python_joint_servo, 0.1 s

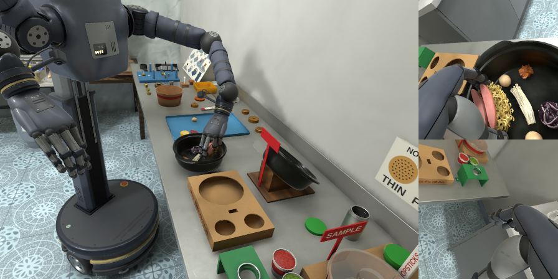R joints -14 147 -26 121 46 2 92, 456 -424 264, 0 0 -100, 100 0 0, 96, tips 15 -12 123, 21 106 124, 4 106 125, -13 107 122, -28 104 102. L joints 79 29 -105 77 116 -41 -54, 552 49 65, -1 0 -100, -8 100 0, 76, tips 15 -1 125, 24 -92 126, 6 -92 125, -10 -42 59, -21 -40 53. Torso joints 718. Base. Camera 898 -672 582, -37 77 -51, 88 48 8
right.servo_j([-0.240, 2.558, -0.452, 2.103, 0.809, 0.034, 1.612])
right.gripper.move(0.096)
right.move_thumb(0.015, -0.012, 0.123)
right.move_index(0.021, 0.106, 0.124)
right.move_middle(0.004, 0.106, 0.125)
right.move_ring(-0.013, 0.107, 0.122)
right.move_little(-0.028, 0.104, 0.102)
left.servo_j([1.376, 0.500, -1.828, 1.347, 2.031, -0.718, -0.938])
left.gripper.move(0.076)
left.move_thumb(0.015, -0.001, 0.125)
left.move_index(0.024, -0.092, 0.126)
left.move_middle(0.006, -0.092, 0.125)
left.move_ring(-0.010, -0.042, 0.059)
left.move_little(-0.021, -0.040, 0.053)
torso.move(0.718)
base.move(0.000, 0.000, 0.000)

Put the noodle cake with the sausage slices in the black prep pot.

right.servo_j([-0.239, 2.557, -0.453, 2.103, 0.809, 0.035, 1.611])
left.servo_j([1.305, 0.467, -1.803, 1.267, 2.048, -0.735, -1.062])
left.gripper.move(0.061)
left.move_thumb(0.015, -0.007, 0.125)
left.move_index(0.023, -0.089, 0.126)
left.move_middle(0.006, -0.091, 0.125)
left.move_little(-0.021, -0.040, 0.054)
